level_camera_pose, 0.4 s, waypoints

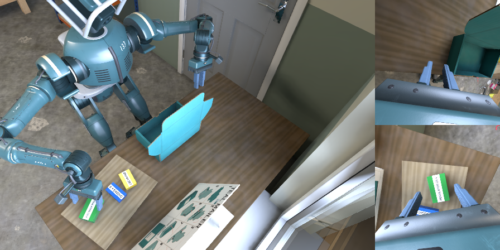R -300 903 279, -6 96 -27, -97 1 25, 81. L 96 845 805, 0 93 -37, -68 -27 -68, 26. Base. Camera 986, 4 82 57, 100 -5 0
R425726320494596473403501525081 L524711451500593463432473432026 B500500500

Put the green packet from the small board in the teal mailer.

R425739319
